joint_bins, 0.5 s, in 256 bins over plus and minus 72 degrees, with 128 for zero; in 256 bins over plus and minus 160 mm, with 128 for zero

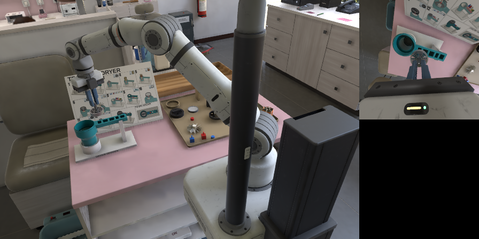R joints -40 42 66 0 73 19, 563 419 241, -1 -1 -100, 36 -93 1, 11. Torso joints 562. Base. Camera -456 427 771, 78 -28 -56, -38 -92 -6

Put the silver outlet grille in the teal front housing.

123 145 105 128 134 133 1 128 128 128 128
